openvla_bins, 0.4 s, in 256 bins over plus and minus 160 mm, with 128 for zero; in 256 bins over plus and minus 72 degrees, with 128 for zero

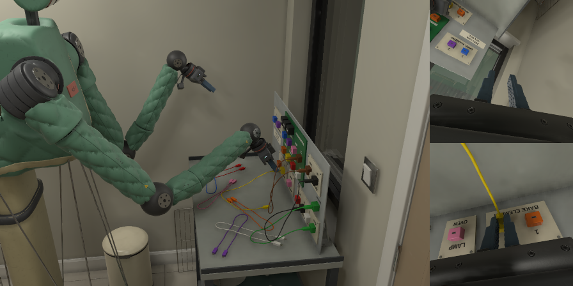R 261 110 1819, 56 72 41, -11 -43 90, 10. L -17 -248 1927, 72 54 43, -39 -20 90, 24. Base. Camera 983, -2 -90 -44

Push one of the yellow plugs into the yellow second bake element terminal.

137 128 129 128 128 128 0 128 128 128 128 128 128 57 128 128 128
